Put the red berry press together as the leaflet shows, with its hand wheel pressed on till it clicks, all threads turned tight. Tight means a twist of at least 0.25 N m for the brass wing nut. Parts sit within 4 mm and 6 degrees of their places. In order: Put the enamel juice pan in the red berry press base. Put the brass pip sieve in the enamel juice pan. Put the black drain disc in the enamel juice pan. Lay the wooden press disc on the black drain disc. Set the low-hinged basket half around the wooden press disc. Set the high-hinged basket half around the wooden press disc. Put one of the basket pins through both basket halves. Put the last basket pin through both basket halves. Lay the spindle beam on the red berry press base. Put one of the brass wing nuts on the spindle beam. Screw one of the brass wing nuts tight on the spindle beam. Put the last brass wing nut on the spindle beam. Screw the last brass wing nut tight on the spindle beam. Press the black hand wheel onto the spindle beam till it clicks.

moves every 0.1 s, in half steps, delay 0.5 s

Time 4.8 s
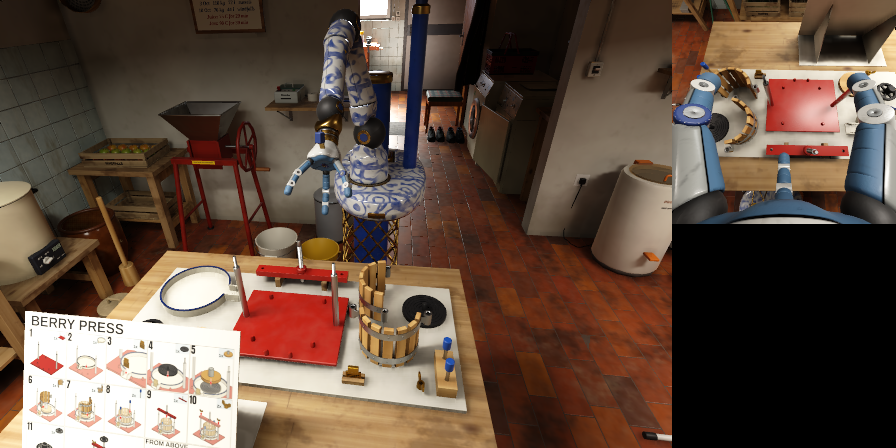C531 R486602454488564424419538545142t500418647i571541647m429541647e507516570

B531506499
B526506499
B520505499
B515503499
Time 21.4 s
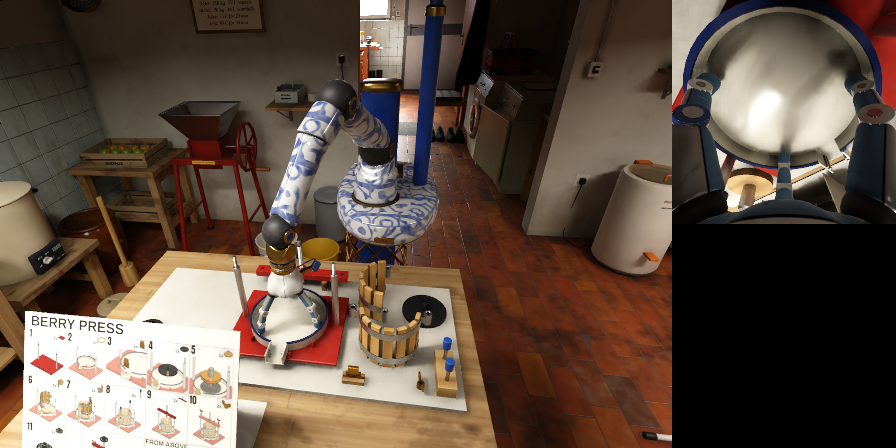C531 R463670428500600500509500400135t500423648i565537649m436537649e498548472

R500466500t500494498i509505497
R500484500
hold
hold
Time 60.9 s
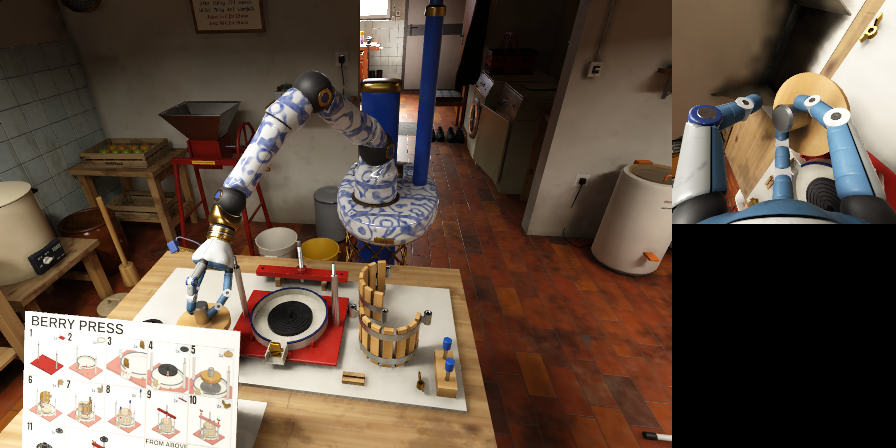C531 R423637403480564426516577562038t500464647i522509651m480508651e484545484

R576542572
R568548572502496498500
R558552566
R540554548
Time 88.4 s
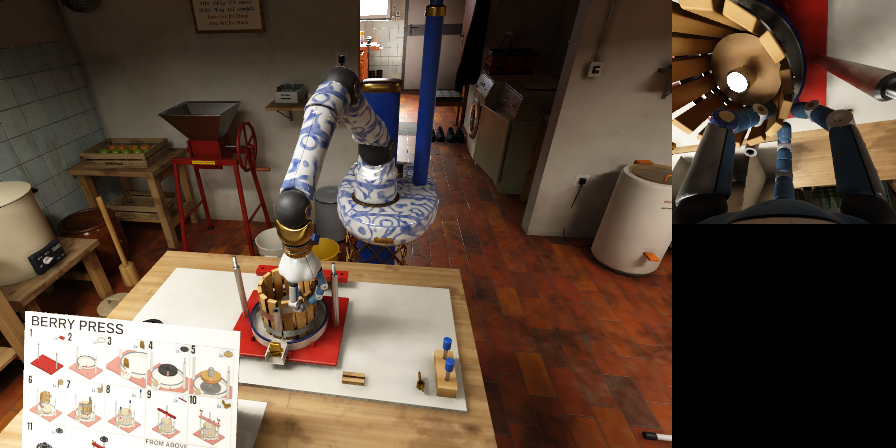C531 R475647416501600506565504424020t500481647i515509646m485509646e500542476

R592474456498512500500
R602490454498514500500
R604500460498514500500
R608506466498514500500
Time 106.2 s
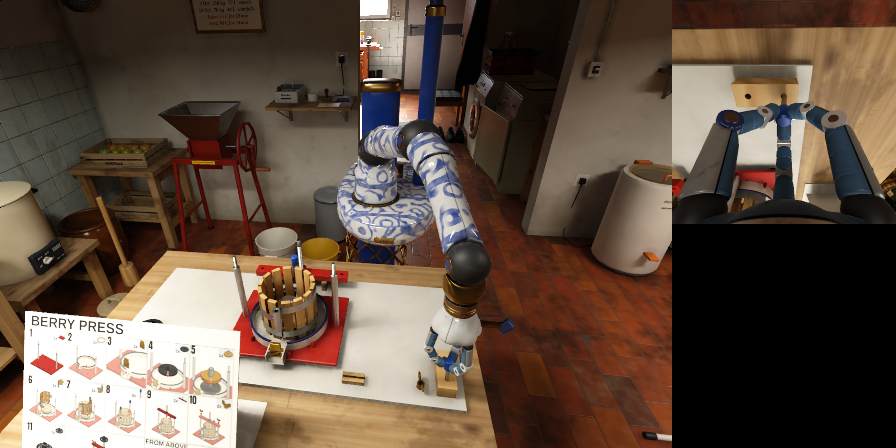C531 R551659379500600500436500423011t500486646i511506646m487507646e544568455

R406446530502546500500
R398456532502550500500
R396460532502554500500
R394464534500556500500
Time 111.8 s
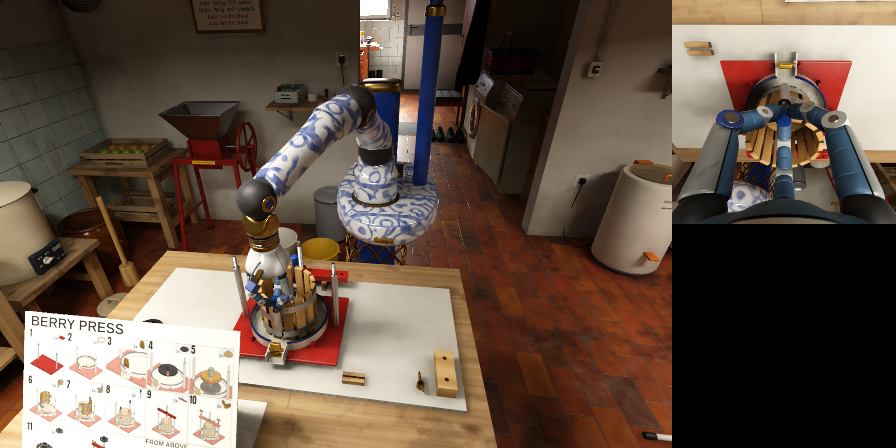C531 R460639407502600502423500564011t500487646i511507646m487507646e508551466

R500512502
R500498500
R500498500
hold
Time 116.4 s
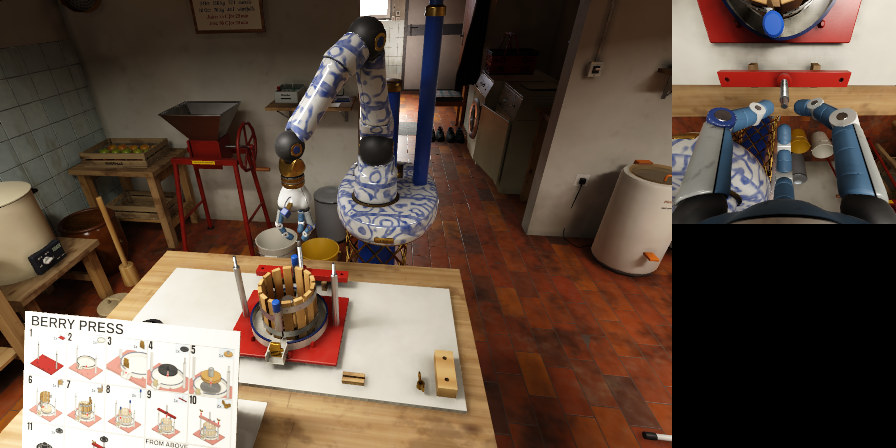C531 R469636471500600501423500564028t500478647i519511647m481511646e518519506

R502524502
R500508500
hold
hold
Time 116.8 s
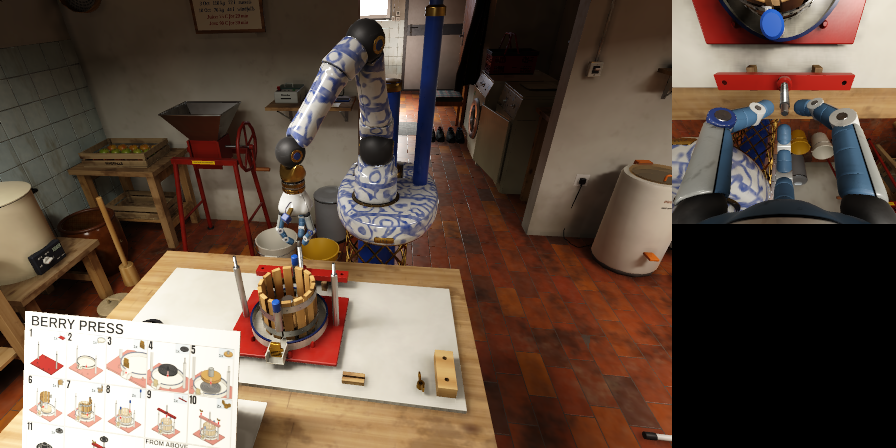C531 R469642471500600500424500564028t500478647i519511647m481511646e516521502

Rt500505500i495497500m504498500
hold
Rt500505500m504498500
Rt500505500i495497500m504498500
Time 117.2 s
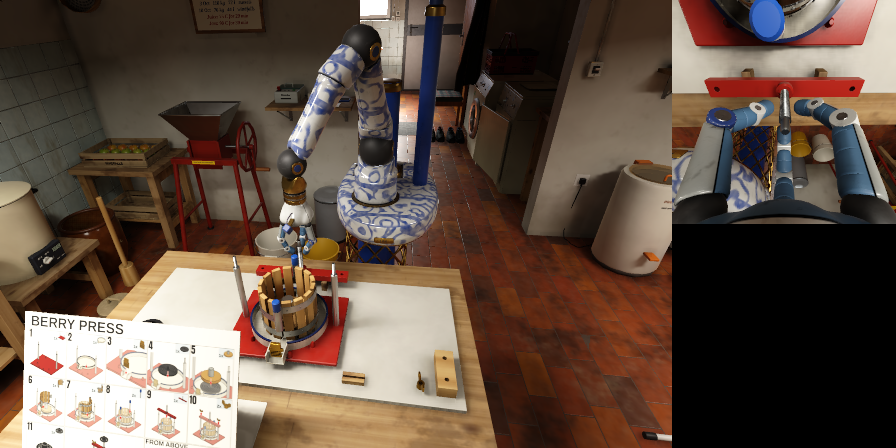C531 R469648471500600500424500565028t500478647i519511647m481511646e514523498

Rt500505500i495497500m504498500
Rt500505500i495497500m504497500
R500500500t500505500i500500499m504497500
Rt500500499m504497500
Rm504498500
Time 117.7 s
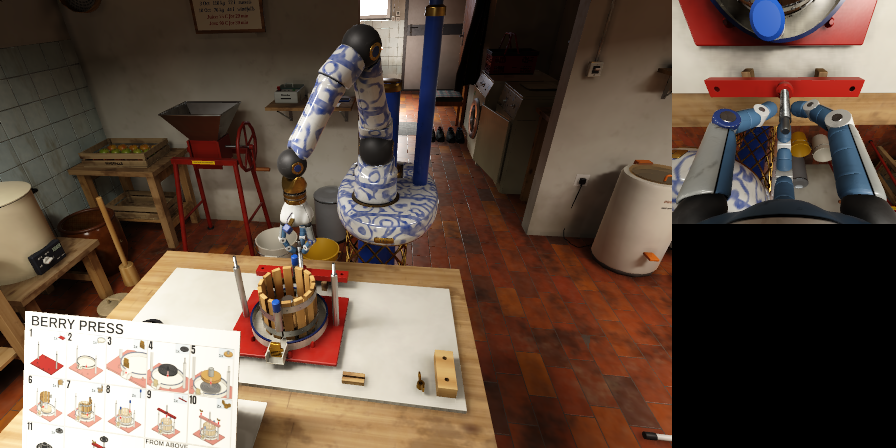C531 R469648471500600500424500565019t500483647i515509647m484509646e514523498

Rt500508496i489494495m507496496
Rt500522489i474485483m521488484
Rt500528483i467481474m529484475
Rm528484476
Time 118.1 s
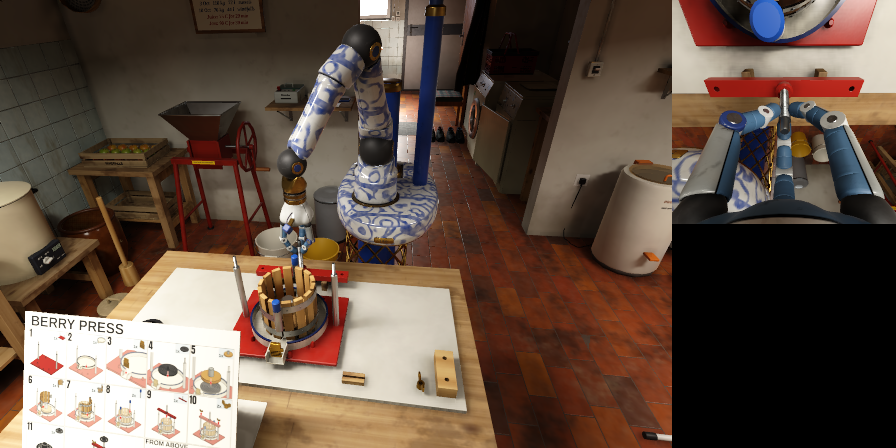C531 R469648471500600500424500565011t500487647i513507648m489507647e514523498

Rt500525484
Ri469480475
hold
hold
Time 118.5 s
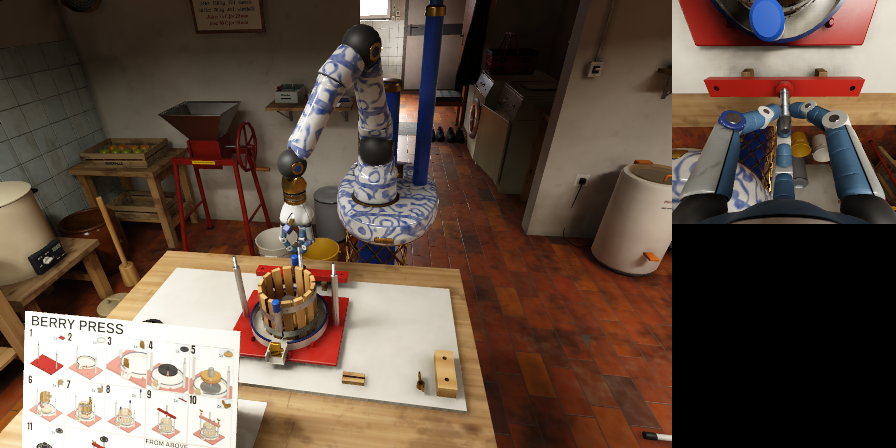C531 R469648471500600500424500564008t500488646i512507647m491505646e514523498

hold
hold
R500496500
Ri470479475m527485477
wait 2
R500468500
R500436498
R496408490t500526483i468478472m529484475
R490392478t500529480i465476467m532482470
R486386468t500532477i462474462m535481465
R486388464t501533475i461474459m536480463
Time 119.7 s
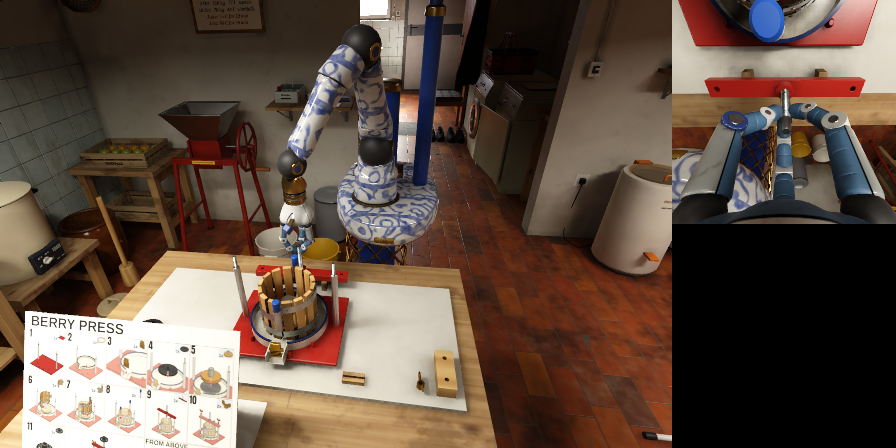C531 R469648471500600500424500565006t500490646i512508646m492505645e514523498

R486396456
R486402448
R492412432
R496426420
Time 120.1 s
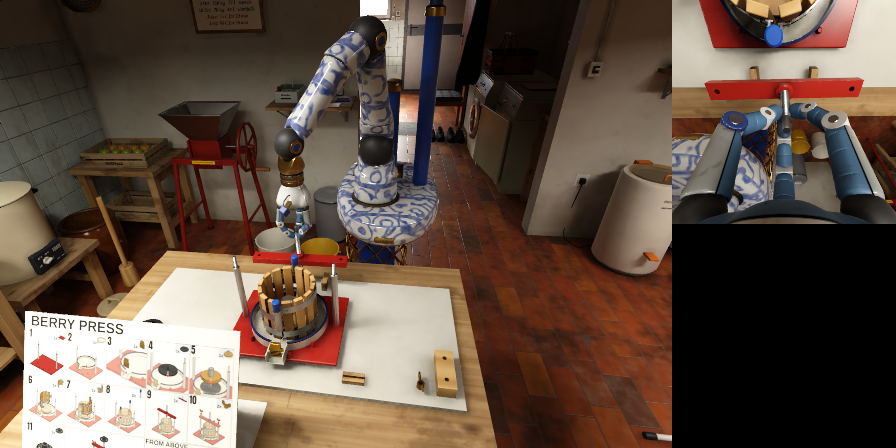C531 R468631468500600500424500564006t500490646i512508646m492505645e519518508

R500440412
R502458412
R502484428
R500508450500500500500
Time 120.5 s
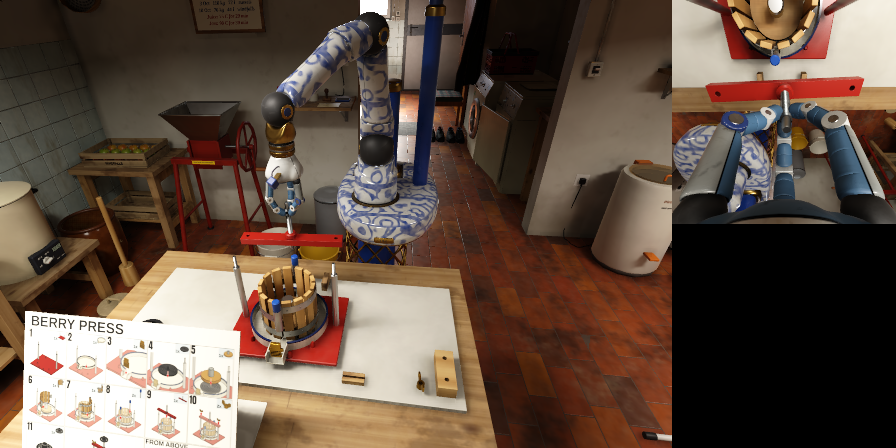C531 R465609459500600500424500564006t500490646i512507646m493504645e520517511

R498510474
R498502492
R500498500
hold
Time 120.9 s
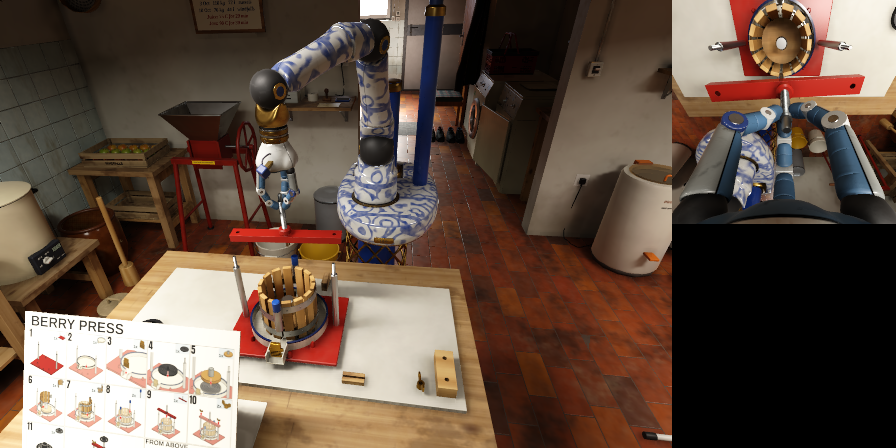C531 R465597441500600501424500564006t500490646i512507646m493505645e519521500

R500496498t501532476i460474458m535481464
R500496486498504500500t501532476
R498500474496508502500t501533475
R498502472496508502500t501533475
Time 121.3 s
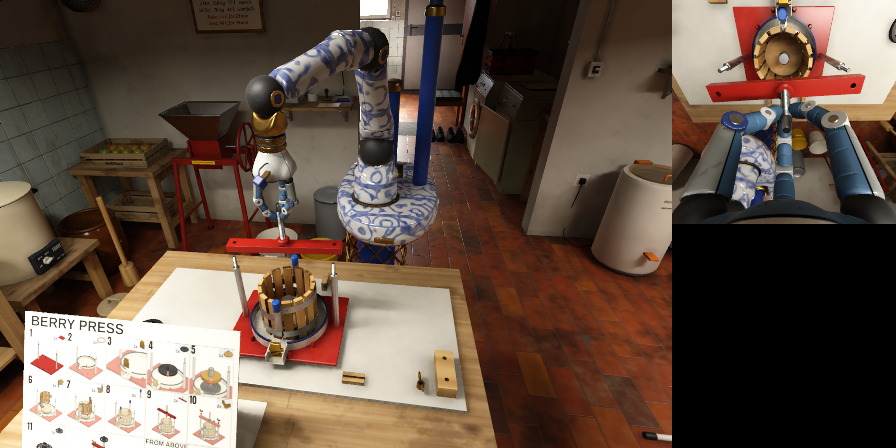C531 R465599434500600501424500564006t500490646i513507646m493505645e518524494

R498504480496506502500t501532475i461474459m534480464
R498500492498504500500t501532475
R500496498t501532476m534480465
Rt501532476
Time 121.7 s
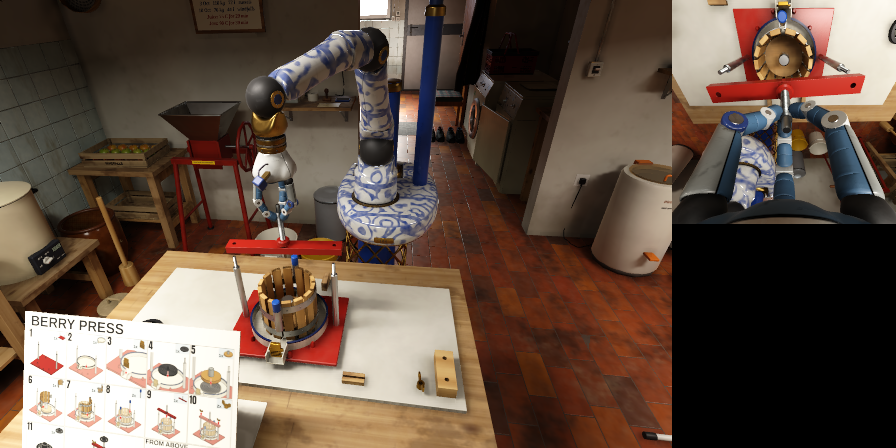C531 R465599433500600500424500565006t500490646i513507646m493505645e518525493

Rt501532476
Rt502532476
R500496502500504500500t502532476i460475459
R498500500500508500500t502532476
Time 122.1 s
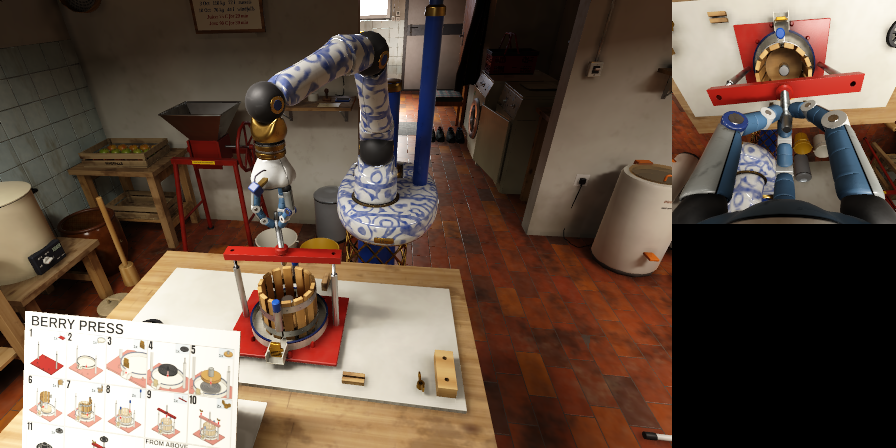C531 R464601429499600498427501569006t500490646i513507646m494505645e518526490

R498504500t502532476
R498506500t502532476
R500506502t502532476
R502506502t502532476m533480466
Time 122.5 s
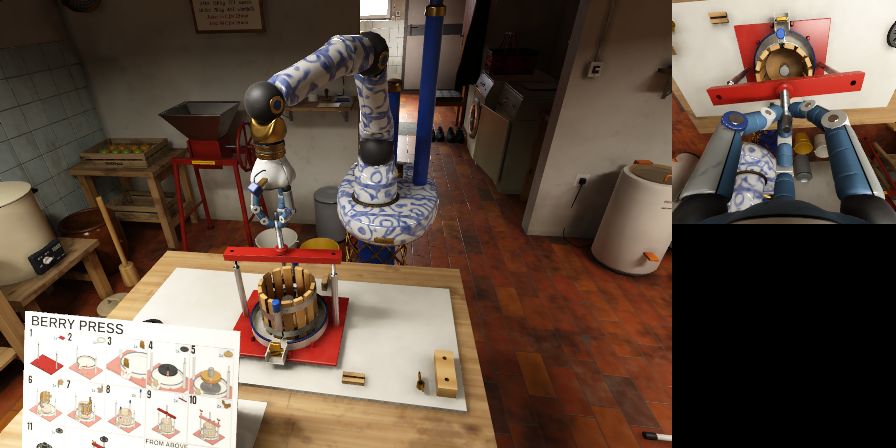C531 R464601428500600498427501569006t500490646i513507646m494505645e518526490

R502506502t502532476
R500506500t502532476i460475458
R500506500t502532475
R500506502t502532475
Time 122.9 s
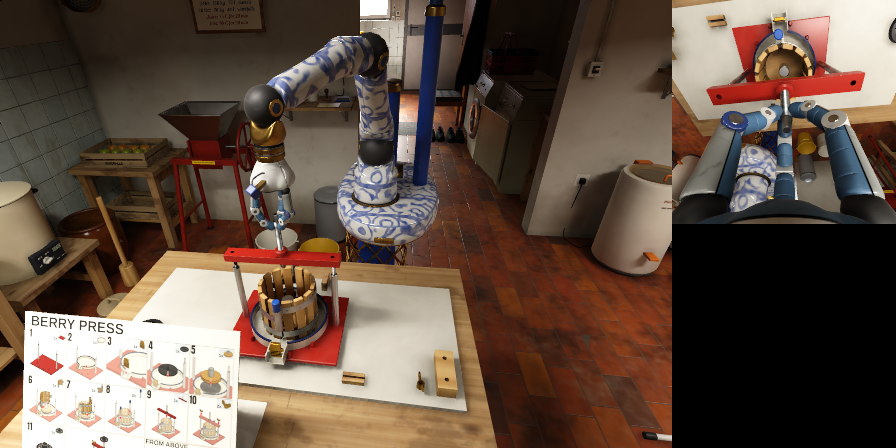C531 R464602428500600498430501571006t500490646i513507646m494505645e518527489

R502506502t502532475
R500506502t502532475
R500506500t502532476
R500506500t502532476m533481467
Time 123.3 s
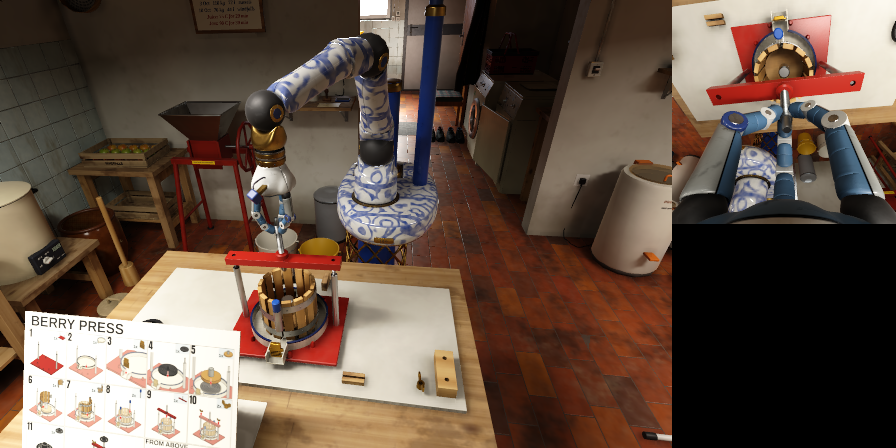C531 R464605428500600498430501571006t500490646i513507646m493505645e518527489

R502506500t502532476
R502506502t502532476
R500506502t502532476
R500494500t502532476
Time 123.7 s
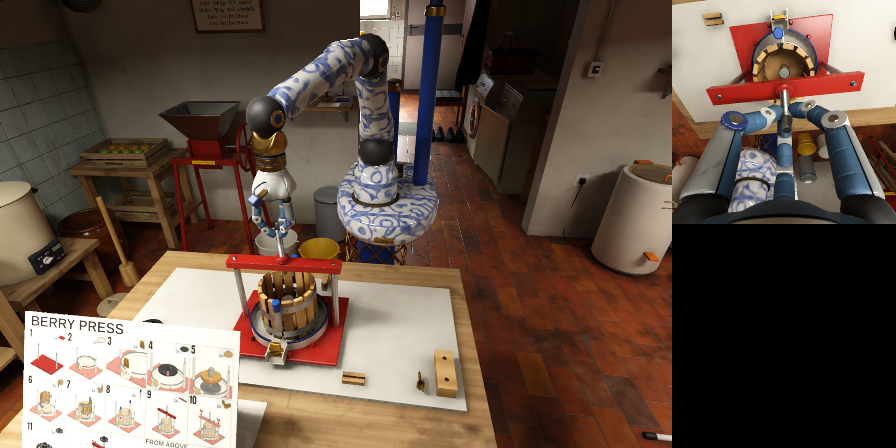C531 R464607428500600498430501571006t500490646i513507646m493505645e517527488

Rt502532476m532480467
Rt502532476
R500496502t503532476
Rt503532476
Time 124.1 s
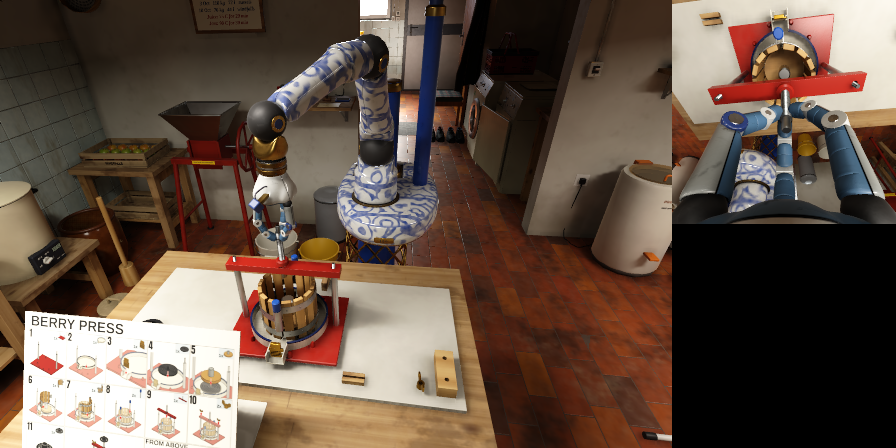C531 R464609428499600498430501571006t500490646i513507646m493505645e517527488

Rt503532477m532481468
R498500502t502525483i467479471m526484477
Rt501509496i487492493m510494494
Rt500499500i500500501m499500500
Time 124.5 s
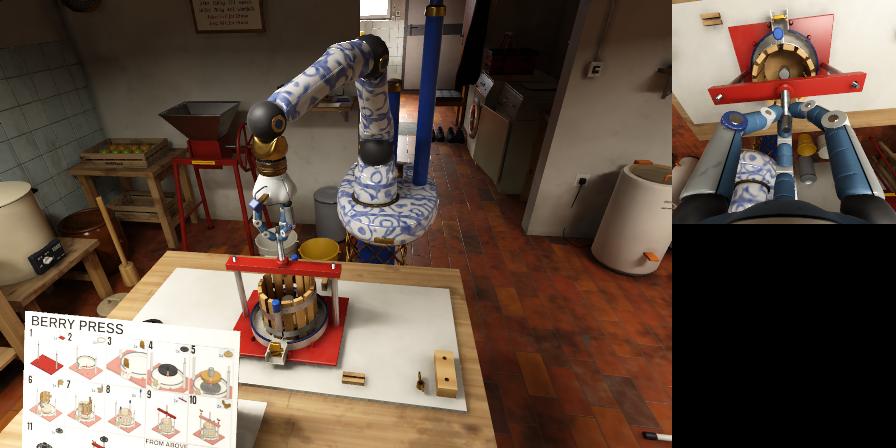C531 R464609428499600498430501571006t500490646i513507646m493505645e518527488

Rt500499500i501501500m499501500
Rt500499499i501501499m499501499
Rt500499499i502501499m499501499
Rt500495499i504502499m494503500
Rt500492500i506503500m491505501
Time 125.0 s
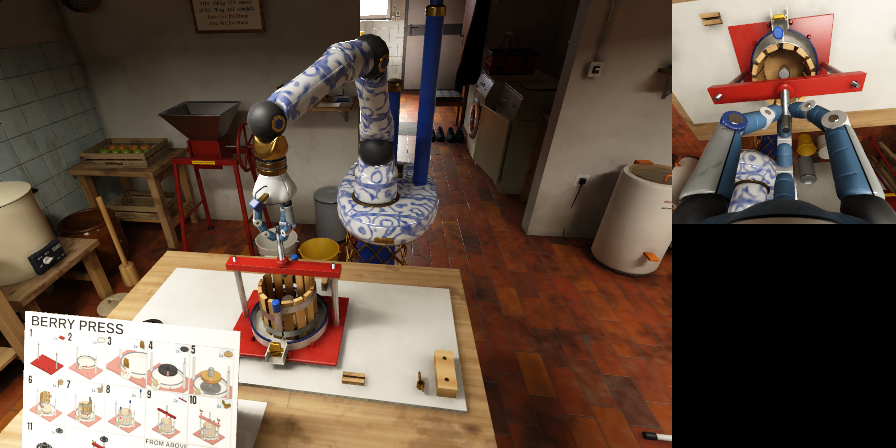C531 R464609429499600498430501571008t500488647i514507647m492505646e517527488

Ri503502500m490505501
Rt500496501m495503501
Ri499500500
Rm501500500
hold
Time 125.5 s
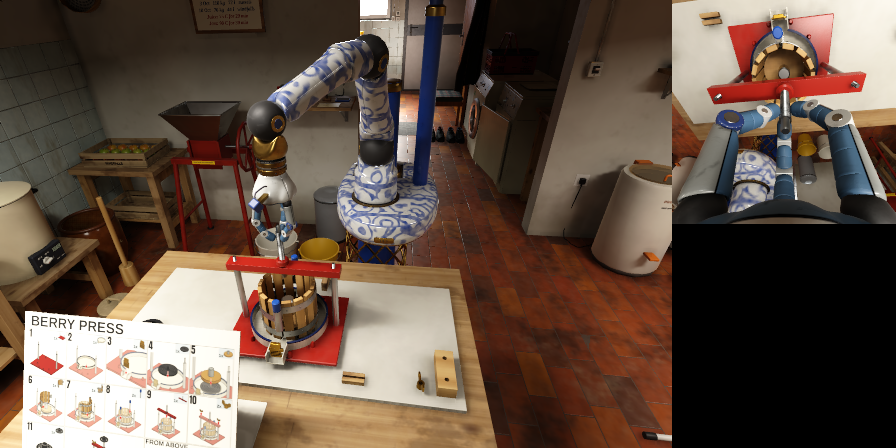C531 R464609429499600498430501571014t500485646i516509646m489507645e517527488

hold
R500470500t500495500i504503500m496502500
R504442496500498500500
R524438482500484500500t500496500i504502500
R546456466500468500500
R564496454502456500500
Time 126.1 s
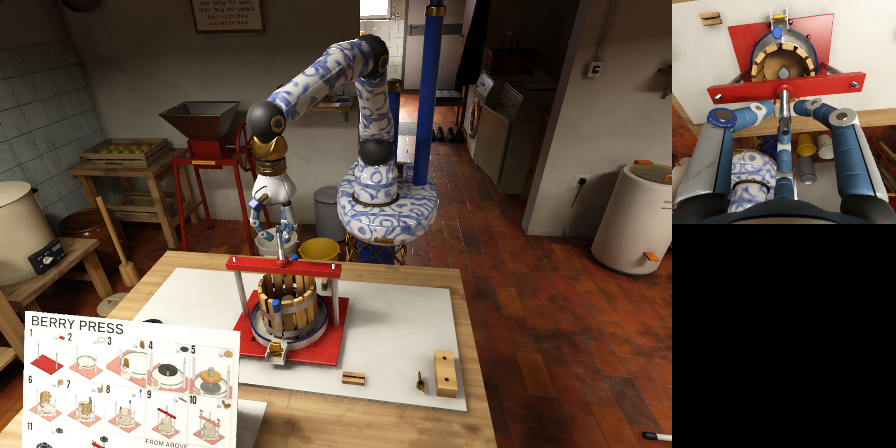C531 R464609429499600498430501571026t500479647i518510646m482511646e517528488

R574536450502450500500
R578560448500446500500
R576564452500446500500
R574566454500446500500
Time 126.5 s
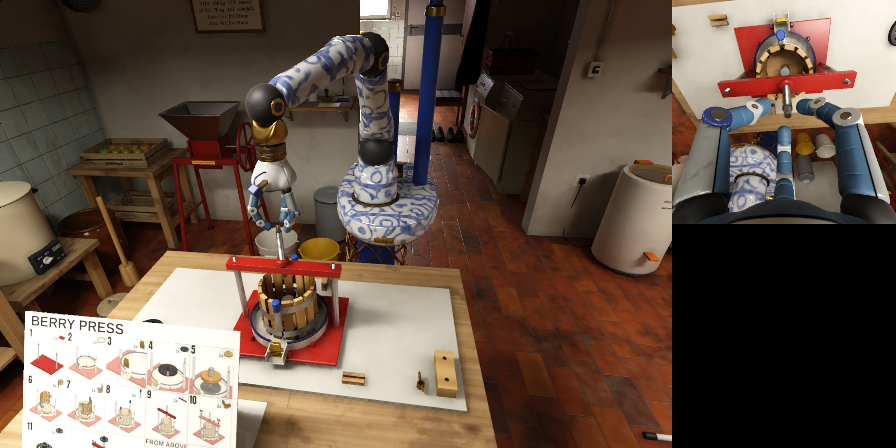C531 R466600427499600498427501568035t500474647i522513646m478513646e518526490

R574568452500444500500
R574568454500444500500
R572568456500444500500
R572568454498444500500
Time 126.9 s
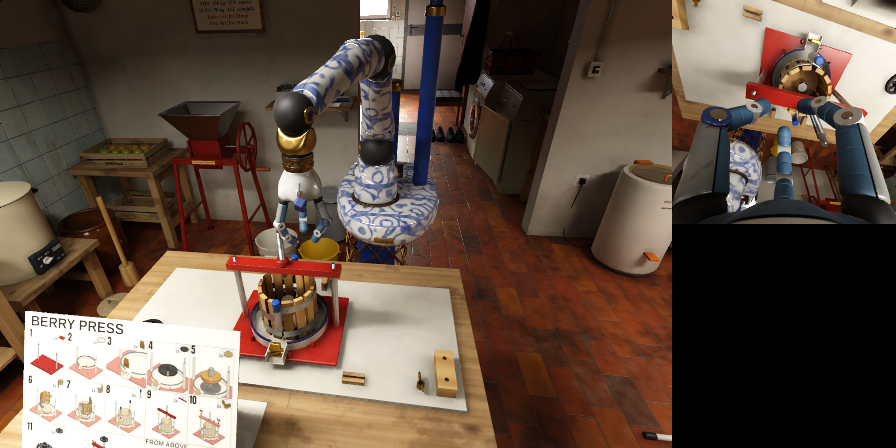C531 R480605417500600499408500539036t500474647i523513646m478513646e522528486

R572568454498444498500
R574568454500444498500
R572568456500446500500
R572570456498448500500
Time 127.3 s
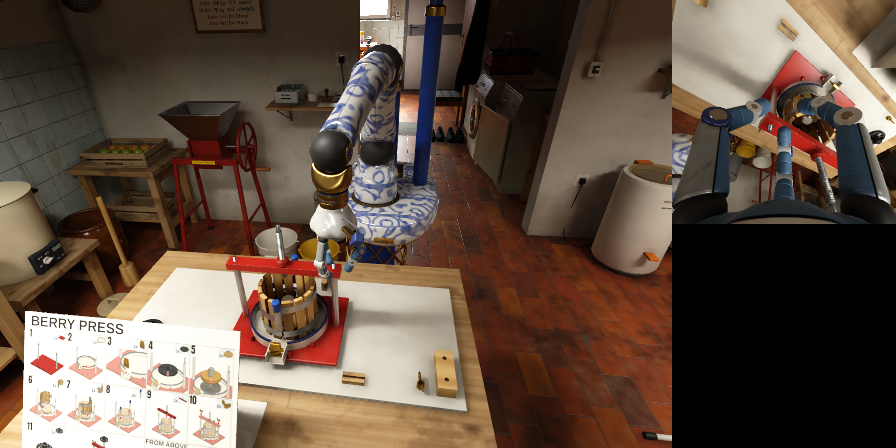C531 R496619407499600500400499499036t500474647i523513646m478513646e525533479

R572572456498450500500
R568572456500452500500
R566574458500454498500
R560576462498460498500
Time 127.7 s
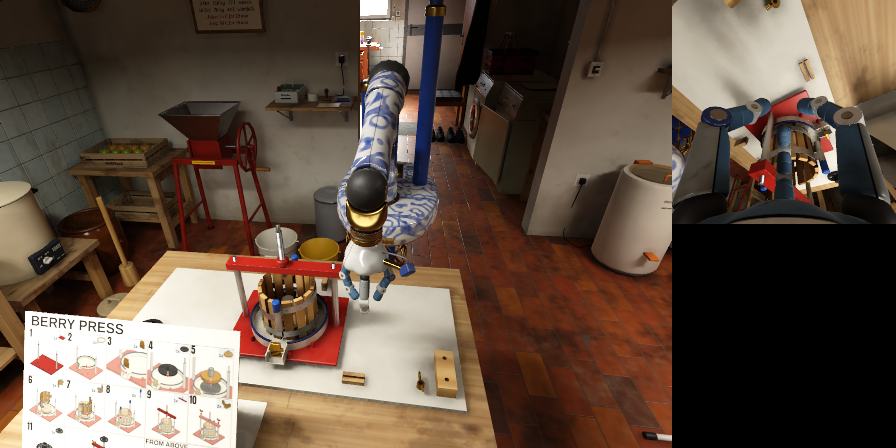C531 R511634397500600500409500459036t500474647i523513646m478513646e528541471

R550576468498468500500
R532568480498478500500
R516556490
R504532496498496500500
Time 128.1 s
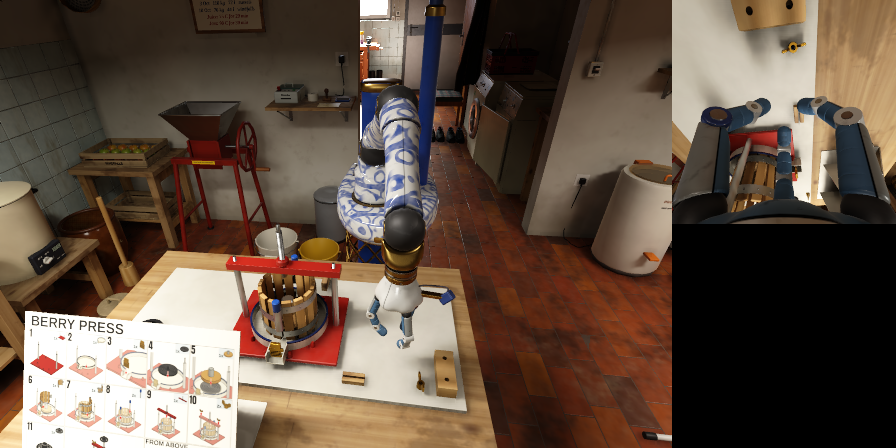C531 R526649388500600500430500428036t500474647i523513646m478513646e532553461

hold
hold
hold
R500518500500510498500
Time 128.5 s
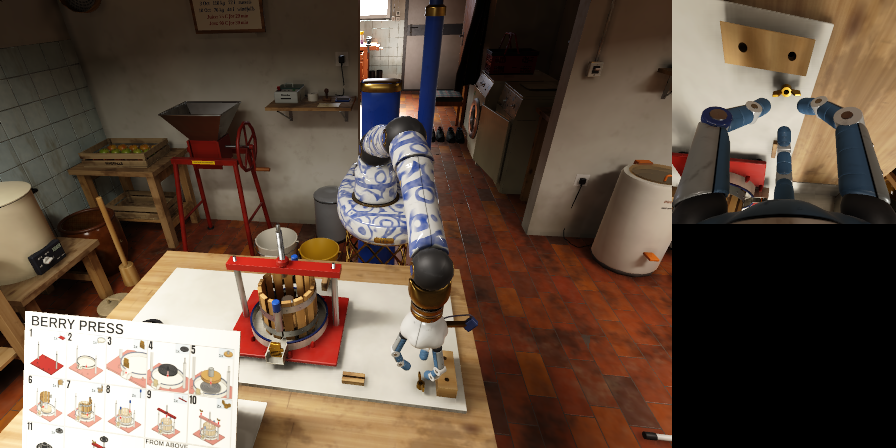C531 R537665381500600501450500413036t500474647i523513646m478513646e535567454

R502536500500518498500
R502540500500516500500
R502530500500508500500
R500518502
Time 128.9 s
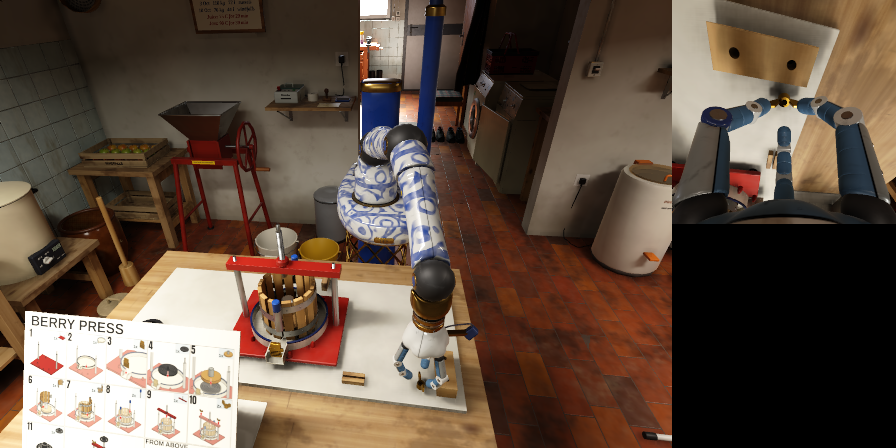C531 R538669381500600500452500412036t500474647i523513646m478513646e536569453

hold
hold
Rt500503500i498499500m502499500
Rt500505500i496498500m504498500
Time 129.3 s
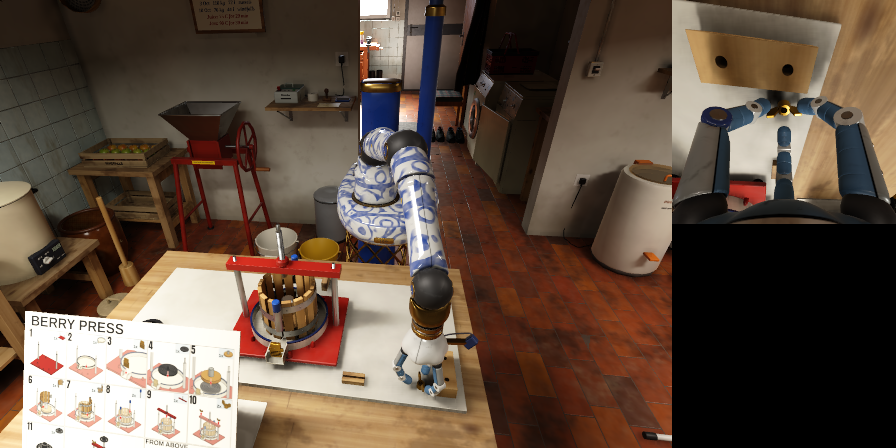C531 R538675381500600500444500417036t500474647i523513646m478513646e536573452

Rt500505500
Rt500505500i496498500m504498500
Rt500505500i496498500m504498500
Rt500505500i496498500m504498500
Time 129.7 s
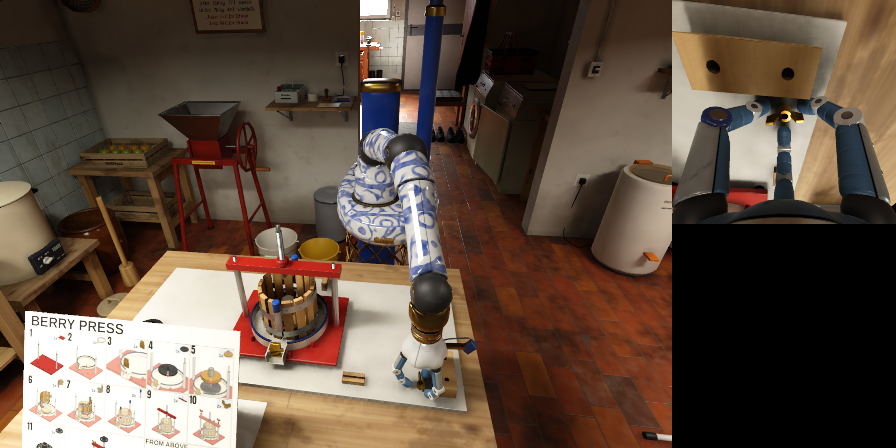C531 R538677381501600500443500418036t500474647i523513646m478513646e536574451

Rt500505500i496498500m504497500
Rt500505500i496498500m504497500
Rt500505500i496498500m504497500
Rt500506500i495497500m499500500
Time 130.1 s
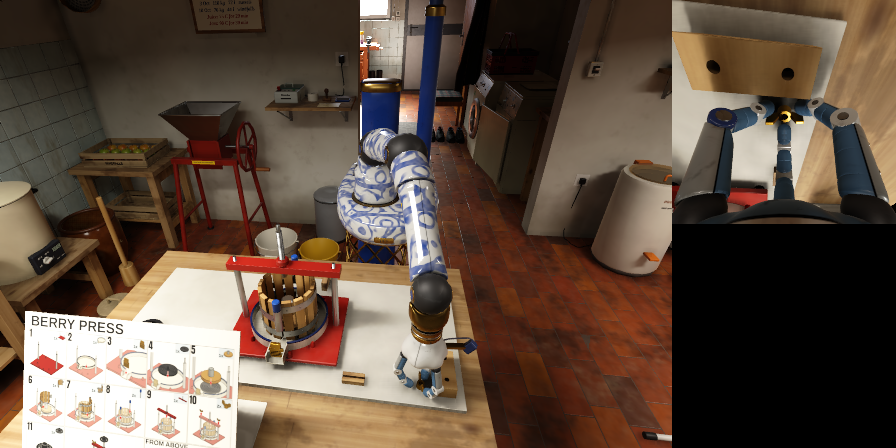C531 R538677381501600500443500418027t500479647i519511647m481511646e536574451

Rt500500499i495497500
Rt500499499i495497499m500500499
Rt500505498i495497497m507496497
Rt500511496i490494494m513493494
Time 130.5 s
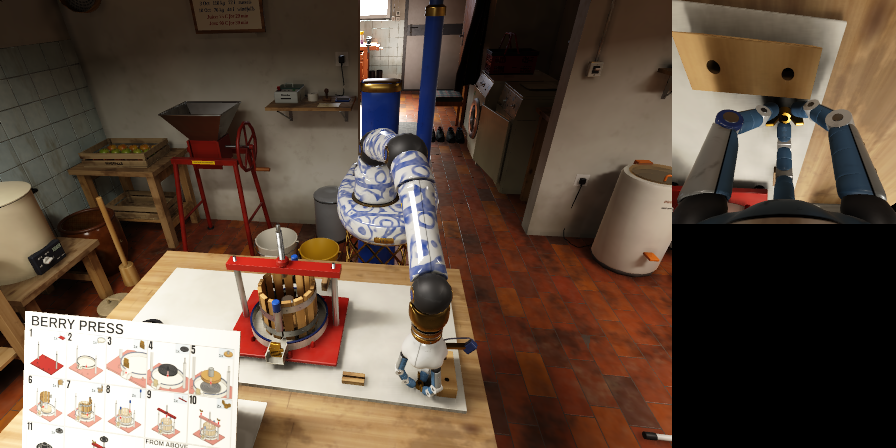C531 R538677381501600500443500418017t500485647i515509647m486509647e536574452

Rt500515493i485492490m519490490
Rt500512494i486492491m516491492
Rt500509496i488494493m513492494
Ri488496494m512491493
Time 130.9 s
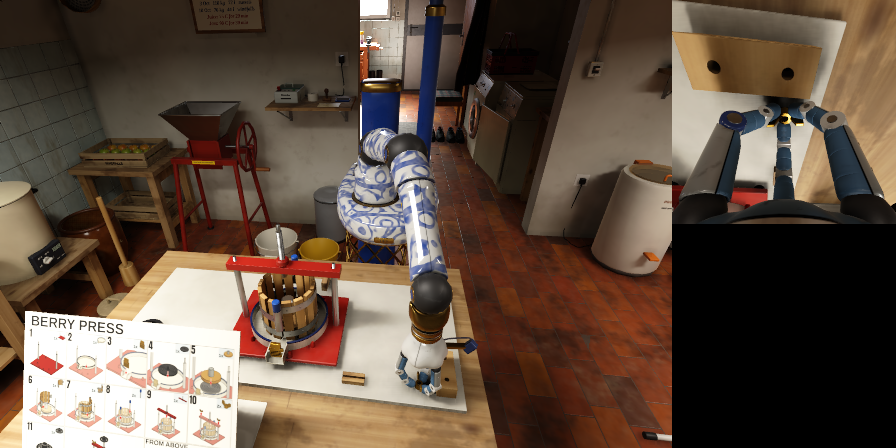C531 R538677381501600500443500418014t500486647i512507647m484509647e536574452

hold
Ri488497494
hold
hold
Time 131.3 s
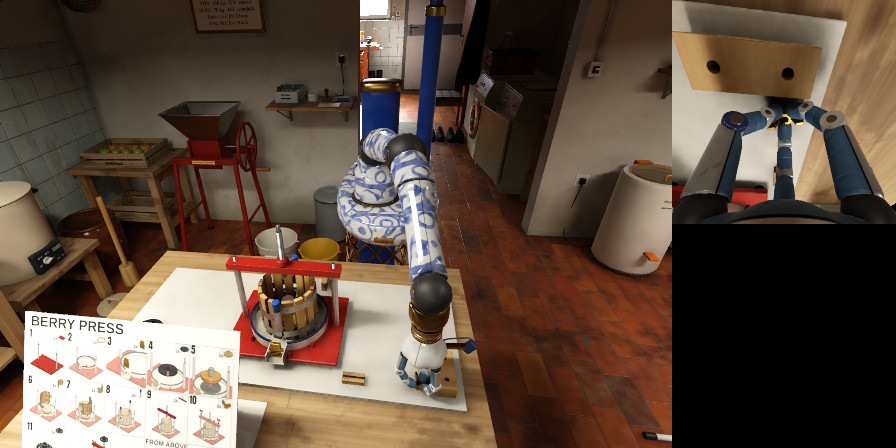C531 R538677381501600500443500418010t500490646i511505646m486509647e536574452

hold
R500502500
hold
hold
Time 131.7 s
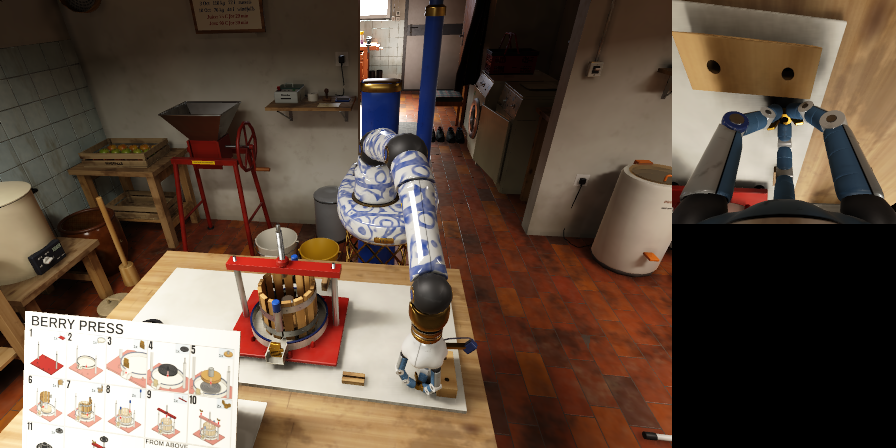C531 R538677381501600500443500418010t500489647i511505646m486509647e536574452

R492476506500492500500t500511494i485497492m515489491
R484448514500478500500t500512493i484496491m517488490
R470424528500460500500t500513493i483495491m518488489
R458418542500444502500t500508496i488498495m513491493
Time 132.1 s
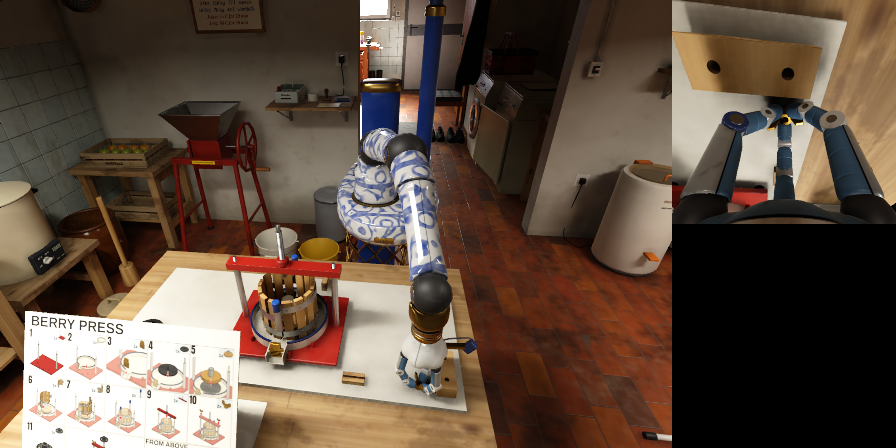C531 R538677381501600500443500418010t500490647i511505646m486509647e536574451

R448416548500430500500t500509495i487497493m515490491
R444418552502422500500t500511494i485496492m516489490
R442420552502418500500t500512494i483494491m519487489
R444422554502416502500i484495491
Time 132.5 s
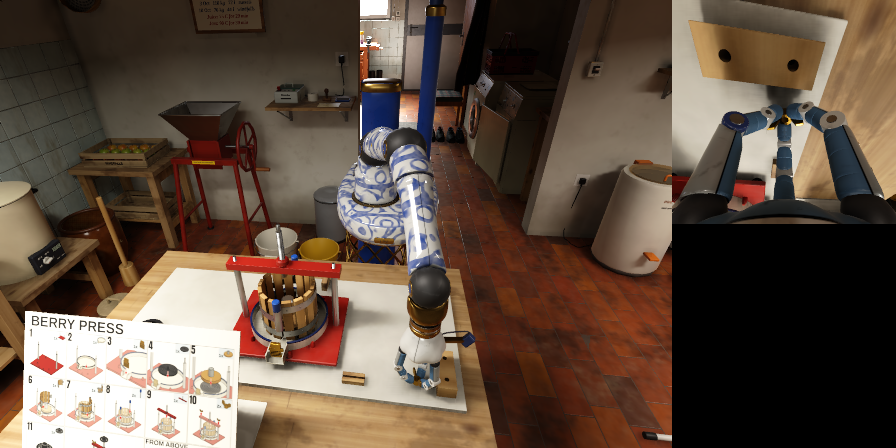C531 R536672382501600500449500414010t500490646i510506646m486509647e535569453

R444422554502414502500m518488489
R442422554502412500500
R442424554502412500500
R442426554502412500500
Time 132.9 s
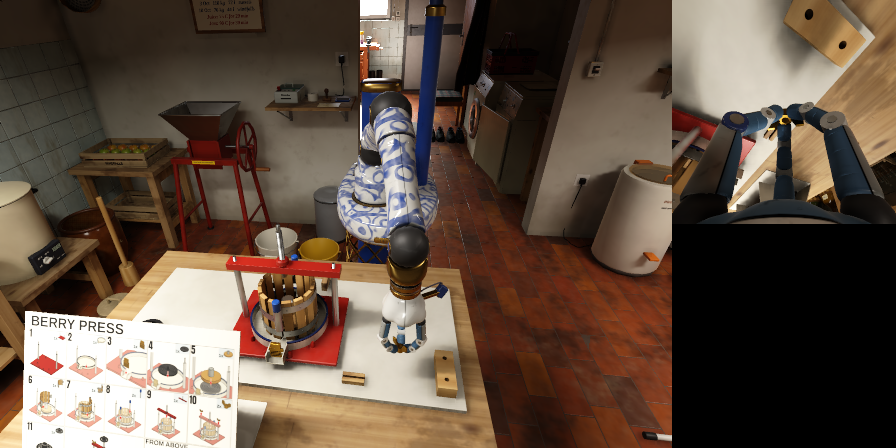C531 R527655391501600499494499400010t500490646i510506646m486509647e526552462

R442426554502412502500
R440428556502414502500
R440434558502418500500i484496492m519488488
R442448554502426500500
